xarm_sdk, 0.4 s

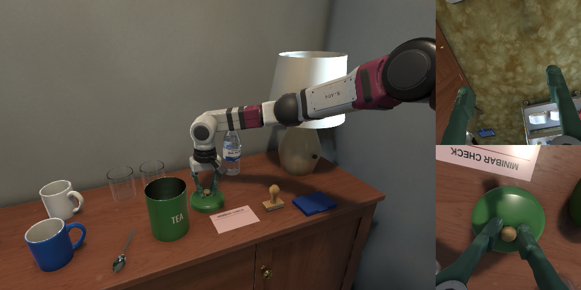R 347 -558 41, 0 0 -100, 100 -5 0, 19. L 562 212 143, 0 0 -100, 0 100 0, 100. Camera 542 59 506, -32 -84 -43, -93 37 -2
right.set_servo_cartesian([346.9, -558.5, 41.0, -180.0, 0.1, 87.3])
right.set_gripper_position(157)
left.set_servo_cartesian([561.8, 212.2, 143.2, 180.0, 0.0, 180.0])
left.set_gripper_position(850)

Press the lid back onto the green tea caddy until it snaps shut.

right.set_servo_cartesian([347.0, -558.6, 40.8, -179.9, 0.1, 87.2])
right.set_gripper_position(0)
left.set_servo_cartesian([562.0, 212.0, 143.2, 180.0, 0.0, 180.0])
